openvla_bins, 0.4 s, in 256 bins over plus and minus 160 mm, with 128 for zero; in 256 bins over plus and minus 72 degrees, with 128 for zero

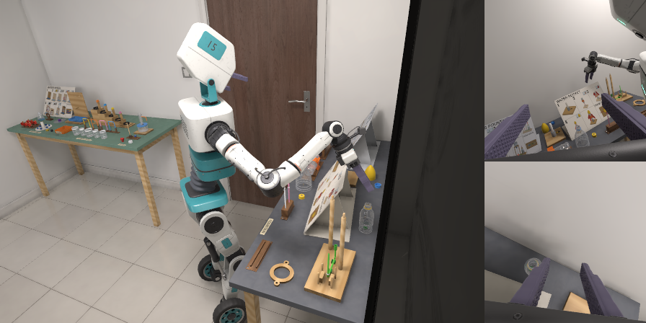R 478 88 1257, 57 79 20, -16 35 -92, 54. L -28 -426 1811, 72 36 -59, -69 49 -54, 128. Base. Camera 987, -9 -88 -47

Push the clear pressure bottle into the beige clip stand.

146 152 178 135 104 142 108 128 128 128 128 128 128 255 128 128 128
